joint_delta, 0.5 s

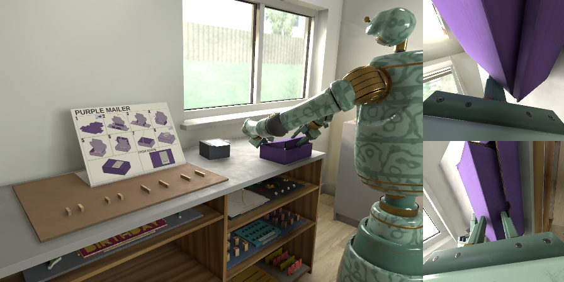R joints 85 14 -104 111 62 -104 44, 492 0 108, 68 5 -73, -73 -5 -68, 34. L joints 65 21 -66 53 128 -55 8, 643 55 68, 25 -81 -53, 24 59 -77, 0. Torso joints 307. Base. Camera -395 1175 440, 79 -57 -23, -59 -81 1

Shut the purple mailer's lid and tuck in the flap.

R531493571363812581279517 L501490505478506491489500 B500500500
